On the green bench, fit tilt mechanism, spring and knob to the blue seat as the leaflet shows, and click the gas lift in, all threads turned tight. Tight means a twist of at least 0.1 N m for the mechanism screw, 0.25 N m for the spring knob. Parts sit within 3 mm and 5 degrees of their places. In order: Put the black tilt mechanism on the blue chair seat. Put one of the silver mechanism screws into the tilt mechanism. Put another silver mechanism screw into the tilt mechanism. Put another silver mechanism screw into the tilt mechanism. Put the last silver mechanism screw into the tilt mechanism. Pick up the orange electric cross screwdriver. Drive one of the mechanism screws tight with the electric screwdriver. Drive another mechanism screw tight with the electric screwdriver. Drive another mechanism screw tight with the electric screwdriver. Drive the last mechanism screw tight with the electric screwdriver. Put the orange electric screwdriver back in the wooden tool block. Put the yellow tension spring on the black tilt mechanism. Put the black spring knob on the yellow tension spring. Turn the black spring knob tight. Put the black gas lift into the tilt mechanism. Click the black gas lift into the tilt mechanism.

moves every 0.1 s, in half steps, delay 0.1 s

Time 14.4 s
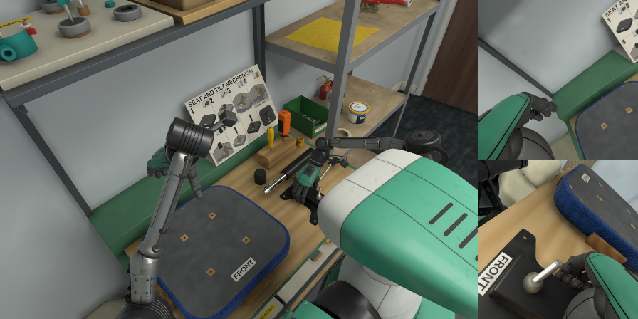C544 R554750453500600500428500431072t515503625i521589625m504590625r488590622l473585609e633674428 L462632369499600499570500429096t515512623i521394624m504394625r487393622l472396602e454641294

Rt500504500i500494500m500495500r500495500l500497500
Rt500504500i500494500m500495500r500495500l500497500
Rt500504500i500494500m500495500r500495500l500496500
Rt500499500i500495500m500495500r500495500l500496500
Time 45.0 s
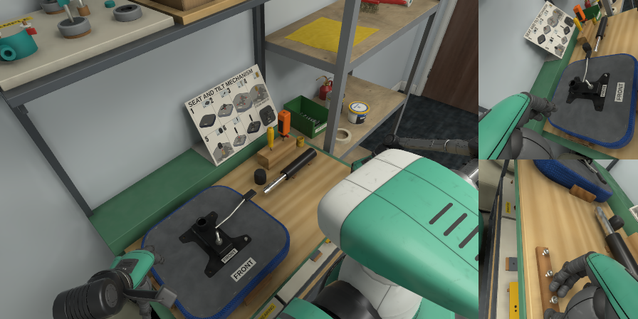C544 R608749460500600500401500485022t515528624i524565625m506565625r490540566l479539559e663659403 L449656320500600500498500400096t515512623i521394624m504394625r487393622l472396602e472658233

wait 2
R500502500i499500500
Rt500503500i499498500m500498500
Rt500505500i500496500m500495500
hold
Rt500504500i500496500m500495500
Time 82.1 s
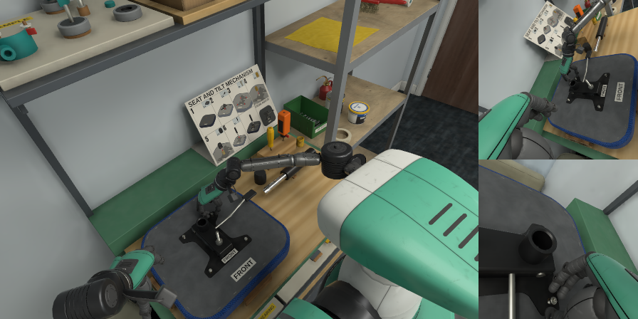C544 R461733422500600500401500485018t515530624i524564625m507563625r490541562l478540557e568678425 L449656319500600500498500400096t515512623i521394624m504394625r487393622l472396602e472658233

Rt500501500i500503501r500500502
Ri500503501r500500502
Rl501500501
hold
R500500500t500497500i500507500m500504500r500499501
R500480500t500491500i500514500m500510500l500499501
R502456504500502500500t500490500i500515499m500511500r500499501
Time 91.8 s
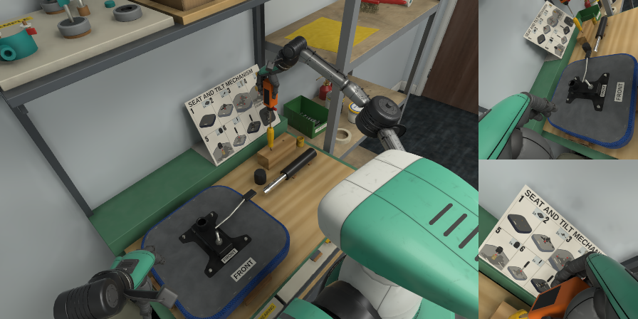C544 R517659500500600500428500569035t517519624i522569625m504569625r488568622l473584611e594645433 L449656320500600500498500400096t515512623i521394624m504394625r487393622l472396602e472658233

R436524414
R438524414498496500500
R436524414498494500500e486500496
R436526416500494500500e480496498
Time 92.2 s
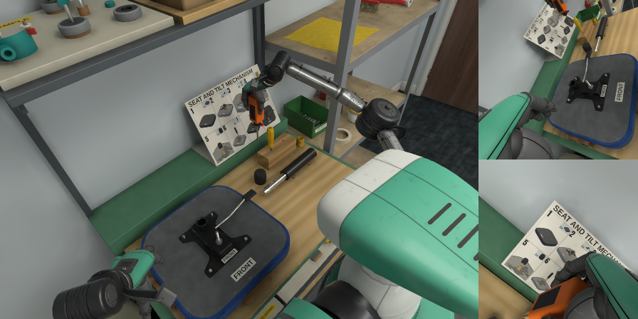C544 R503664482500600500425500567035t517519624i522569625m504569625r488568622l473584611e595647434 L449656320500600500498500400096t515512623i521394624m504394625r487393622l472396602e472658233

R436526416500494500500e476498495
R436526416500494500500e468500494
R436526416500494500500e461496493
R436524416
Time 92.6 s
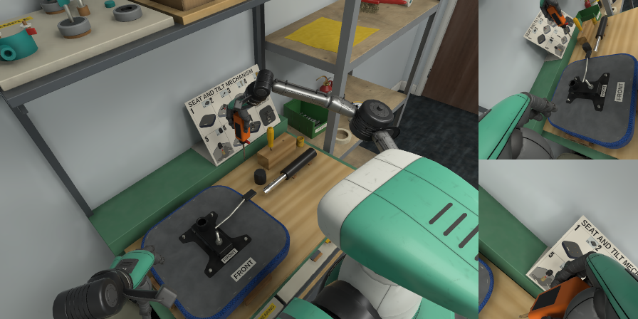C544 R490670464500600500423500563035t517519624i522569625m505569625r488568622l473585611e590648433 L449656320500600500498500400096t515512623i521394624m504394625r487393622l472396602e472658233

R436524416500496502500
R438524416500494500500
R438526416500494500500
R438526416500494500500e444498479
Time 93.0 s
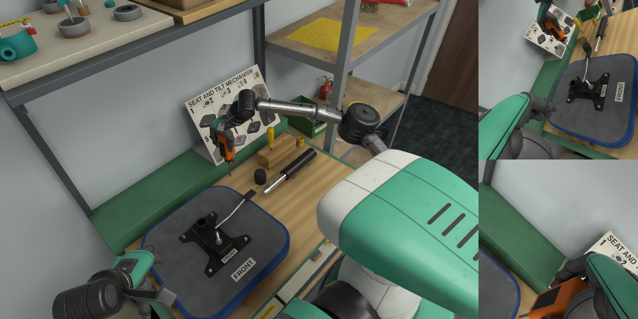C544 R476675446500600500420500560035t517519624i522569625m505569625r488568622l473585610e581648431 L449656320500600500498500400096t515512623i521394624m504394625r487393622l472396602e472658233

R436524416e443494473 Le498498502
R436524416500496500500e441494469
R443528425500496502500
R457548438500496500500
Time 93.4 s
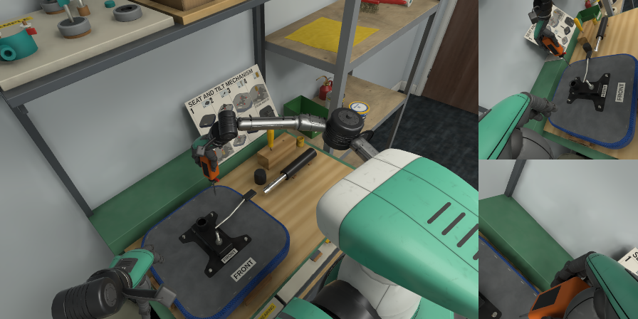C544 R462680428500600500418500558035t517519624i522569625m505569625r488568622l473585610e568648425 L449656320500600500498500400096t515512623i521394624m504394625r487393622l472396602e472658233

R472546462
R490544485
R500530498
R504514500
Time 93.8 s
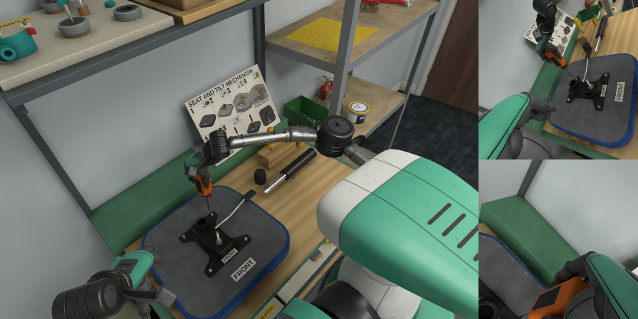C544 R457690421500600500418500557035t517519624i522569625m505569625r488568622l473585610e562652422 L449656320500600500498500400096t515512623i521394624m504394625r487393622l472396602e472658233

hold
hold
hold
R500500500
hold
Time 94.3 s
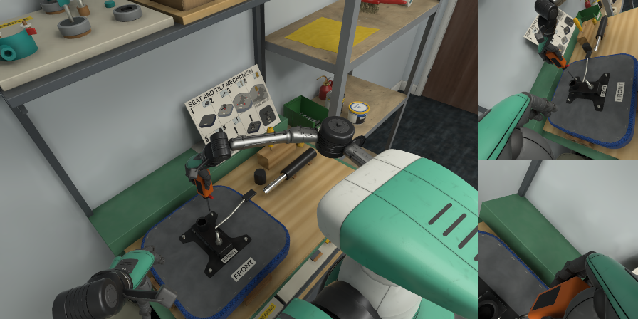C544 R458691421500600500418500557035t516519624i522569625m505569625r488568622l472585610e562653423 L449656319500600500498500400096t515512623i521394624m504394625r487393622l472396602e472658233

R504502497
R509506493500500498500
R507508493
R502508496
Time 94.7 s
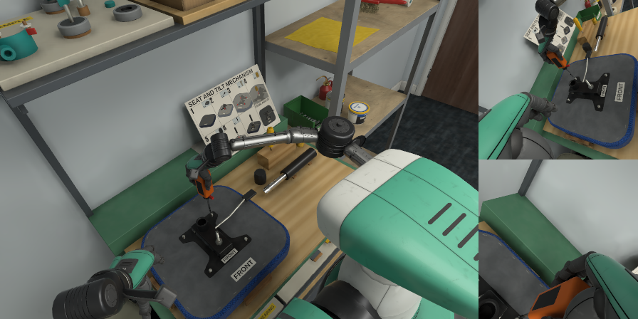C544 R458691421501600500418501557035t516519624i522569625m505569625r488568622l472586610e563653423 L449656320500600500498500400096t515512623i521394624m504394625r487393622l472396602e472658233

hold
hold
hold
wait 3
R502498498
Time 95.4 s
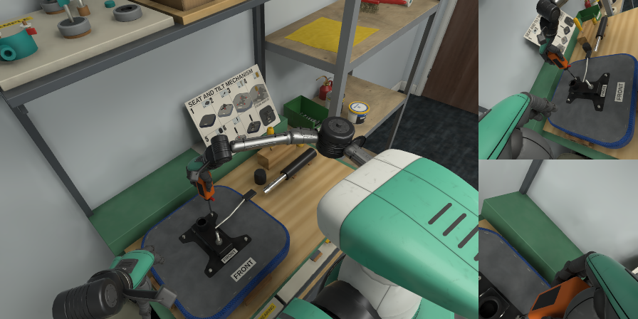C544 R458693420501600500418501557035t516519624i522569625m505569625r488568622l472586610e563653423 L449656320500600500498500400096t515512623i521394624m504394625r487393622l472396602e472658233

hold
Rt500548479m500484493r502491497
R502500500
hold
R502504500r500492498
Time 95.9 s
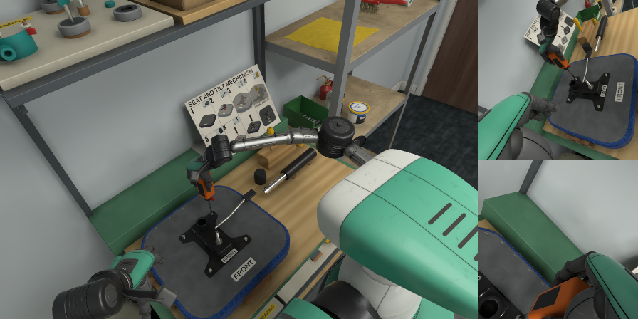C544 R459692420501600500418501557035t516518624i522569625m504569625r489568622l472586610e563653423 L449656320500600500498500400096t515512623i521394624m504394625r487393622l472396602e472658233

R500508500
R500512500
R500514498
R502518498
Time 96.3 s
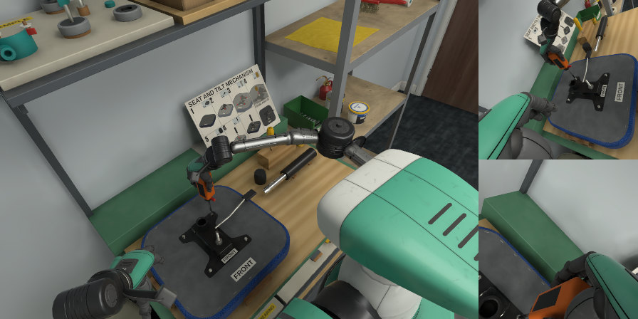C544 R459693420501600500418501557035t515518624i522568625m504569625r488569622l472586610e563654423 L449656320500600500498500400096t515512623i521394624m504394625r487393622l472396602e472658233

R502518500
R502520502
hold
Rt504549479m501485494r501491497
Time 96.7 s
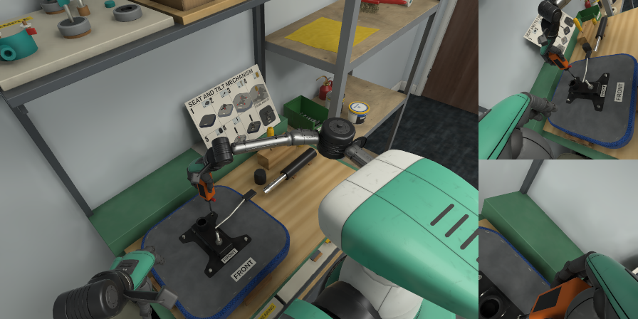C544 R459694420500600500418500557035t514518624i522568625m504568625r488569622l472586610e563654423 L449656319500600500498500400096t515512623i521394624m504394625r487393622l472396602e472658233

R502520502
hold
hold
Rt505549479r500492498
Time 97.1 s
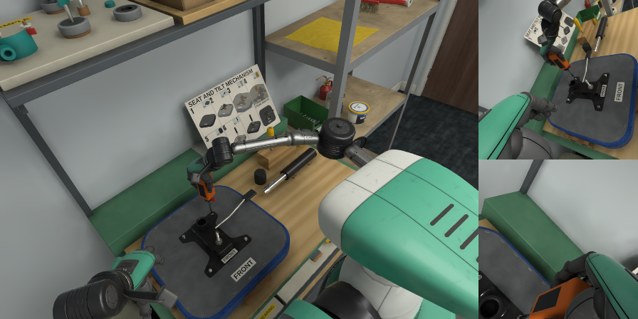C544 R459694420500600500417500556035t514518624i523567625m505568625r489569622l472586610e563654423 L449656319500600500498500400096t515512623i521394624m504394625r487393622l472396602e472658233

hold
hold
R500520500
Rt506549479
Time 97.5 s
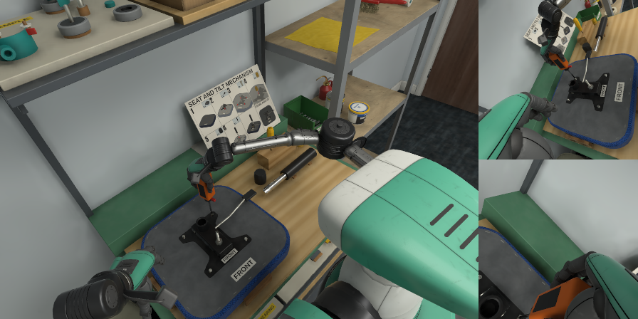C544 R459694420500600500417500556035t514518624i523568625m505568625r489569622l472586610e563654423 L449656319500600500498500400096t515512623i521394624m504394625r487393622l472396602e472658233

hold
hold
R502520502
R502520502500502498500
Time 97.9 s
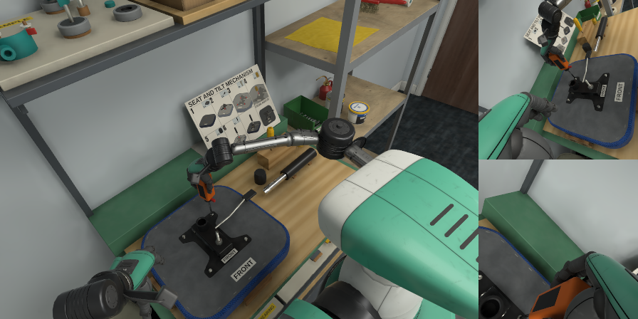C544 R459694420500600500417500557035t515518624i523568625m505568625r489568622l472586610e563654423 L449656319500600500498500400096t515512623i521394624m504394625r487393622l472396602e472658233

hold
hold
Rt506549479
R502520502
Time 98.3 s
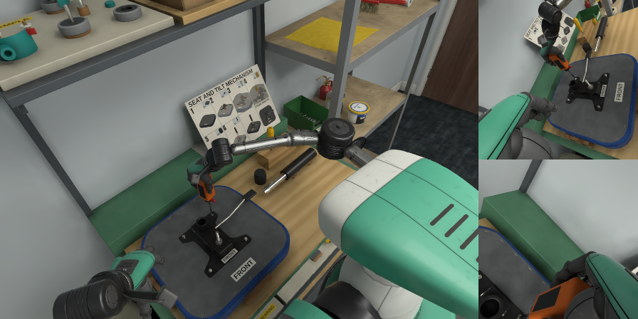C544 R459695420501600500418500557035t515518624i523568625m505568625r489568622l472586610e563654423 L449656319500600500498500400096t515512623i521394624m504394625r487393622l472396602e472658233

hold
hold
hold
hold
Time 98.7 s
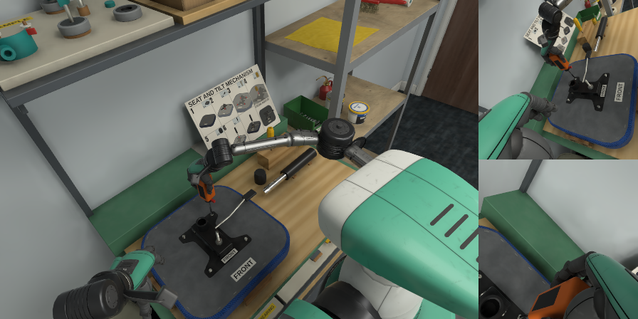C544 R459695420501600500418500557035t517517624i523568625m505568624r489567622l472586610e563655423 L449656319500600500498500400096t515512623i521394624m504394625r487393622l472396602e472658233

R502520502
hold
hold
R500520502
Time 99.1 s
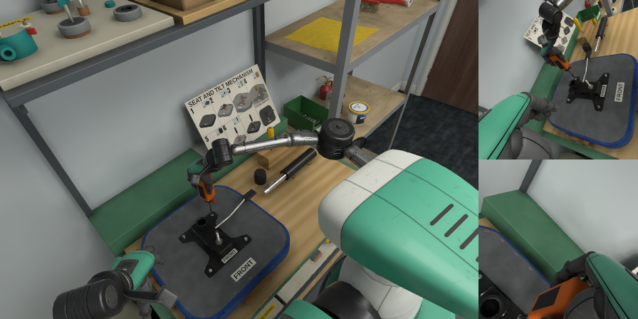C544 R459695420501600500418500557035t517517624i523568625m505568624r489567622l472586610e563655423 L449656319500600500498500400096t515512623i521394624m504394625r487393622l472396602e472658233

hold
R502520502
R502520504498502500500
R502520504
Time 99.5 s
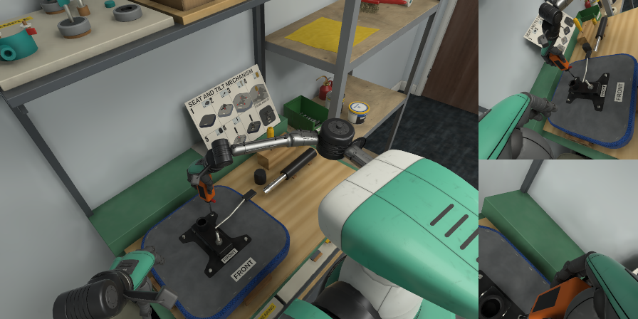C544 R459695420501600500418500557035t514517624i523567625m506568624r489569622l472586610e563655423 L449656319500600500498500400096t515512623i521394624m504394625r487393622l472396602e472658233

R502520504500504498500t510550479m499486495
R500502502500500500500
R500502504t515550479i497476491m499485495r500490497
Rt518551478
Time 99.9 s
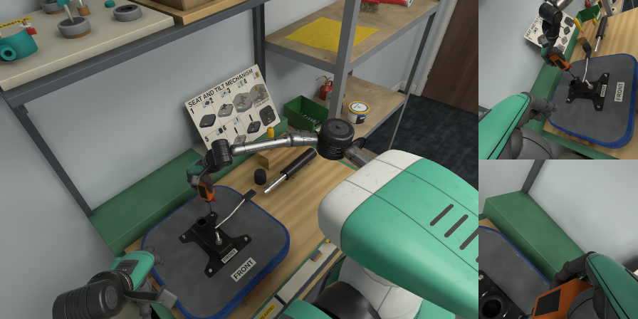C544 R458695419501600500417500556035t507517624i523565625m506569625r489573623l472586610e563655423 L449656319500600500498500400096t515512623i521394624m504394625r487393622l472396602e472658233

hold
Rt520551478i496477490m499484494r500489497
R502502502500498500500
R504502502500488498500t522551477
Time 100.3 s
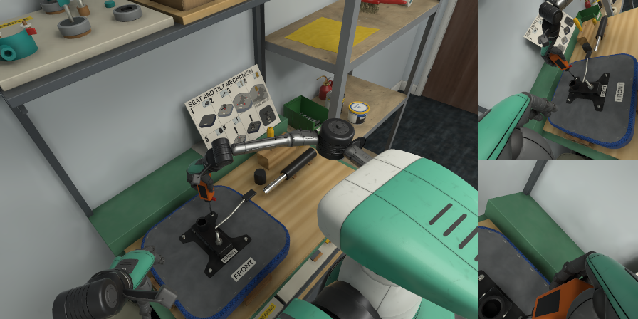C544 R458695420500600500416500555035t507517624i523565625m506569625r489573622l472586610e563655424 L449656319500600500498500400096t515512623i521394624m504394625r487393622l472396602e472658233

R505502505500482498500i499478491
R505502505500478500500
R506502503500476500500
R504502502500476500500
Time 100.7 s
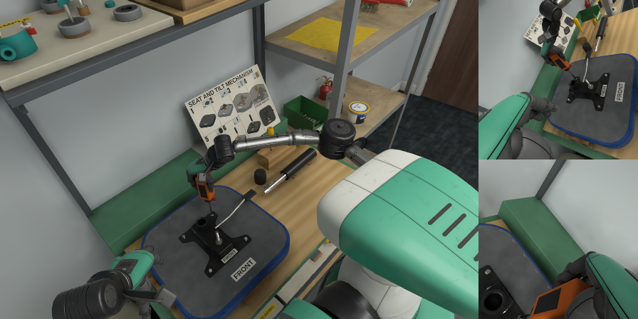C544 R459695420501600500409501542036t513517624i519567625m505569625r489571622l472586610e565656425 L449656319500600500498500400096t515512623i521394624m504394625r487393622l472396602e472658233

R504500500500478500500t515550478i501474491r500493498
R504496500500478500500
R504494500500478500500
R504492498500478500500t508547479i500470489r500495499
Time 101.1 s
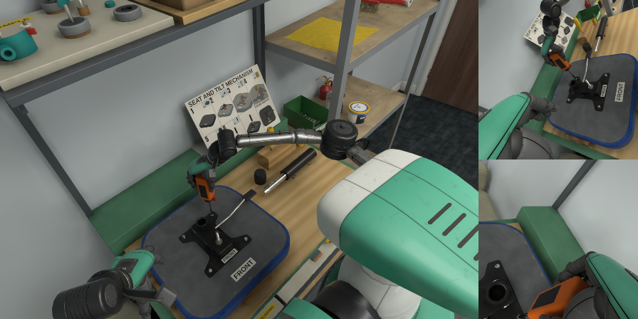C544 R459695420501600500403501523035t521519624i520570626m504569625r489568621l472586610e567658426 L449656320500600500498500400096t515512623i521394624m504394625r487393622l472396602e472658233

R502490496500478500500
R502490496500480500500t503546479i501469487e498492498
R502488496500486500500
R502488496500494500500t498545480i500468488r500498500
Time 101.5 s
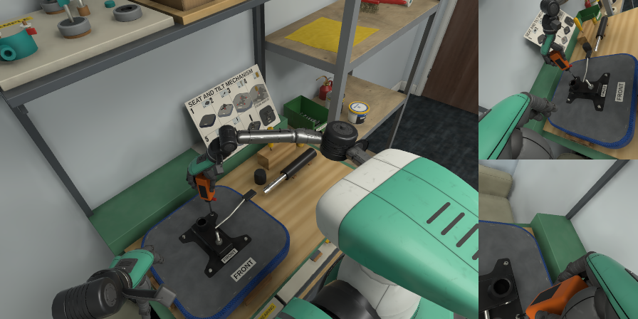C544 R460695421501600501400501506033t527521624i520571626m504567625r489564621l472586610e568660427 L449656320500600500498500400096t515512623i521394624m504394625r487393622l472396602e472658233

Rt495546480i494466486
hold
R500502500t493545480i500468488r500498500
R500490498t492545480i503470489r500496499
